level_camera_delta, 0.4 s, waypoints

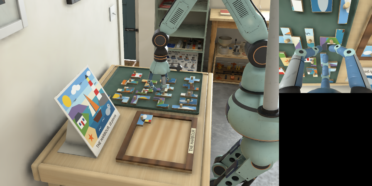R 89 657 1245, 0 100 -2, -66 -1 -75, 22, tips 0 -19 146, 17 9 146, -16 9 146. Base. Camera 729, 0 48 88, 100 1 0

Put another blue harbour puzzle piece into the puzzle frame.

R523512549501483499499t500500500i500500500m500500500 B500500500
